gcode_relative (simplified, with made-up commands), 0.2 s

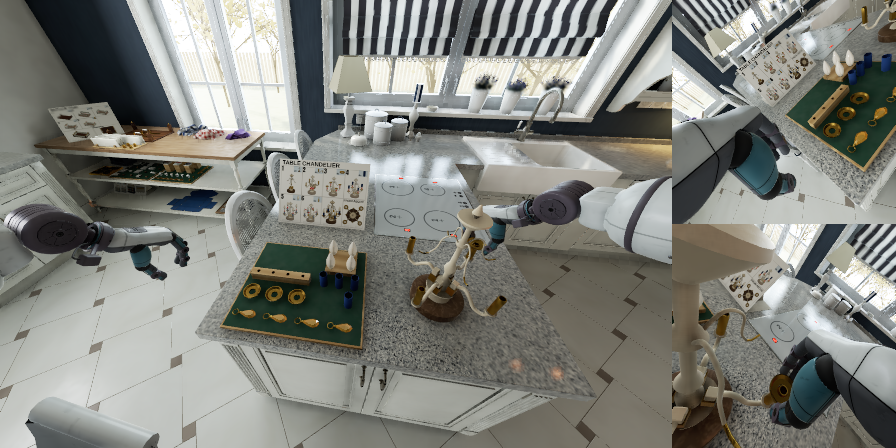R 736 -311 193, 0 0 -100, 87 48 0, 51, tips 21 22 153, 30 93 155, 5 93 155. L 427 559 202, 0 0 -100, -96 26 0, 34, tips 21 -31 153, 30 -85 155, 6 -85 155. Base. Head 13 40. Camera 130 19 696, 75 17 -64, 22 -98 0

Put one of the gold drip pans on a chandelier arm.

T1 G91 G1 X0.0 Y0.2 Z-2.4 A0.0 B0.0 C0.0 S36.3
T2 G91 G1 X0.0 Y0.0 Z0.0 A0.0 B0.0 C0.0 S34.4
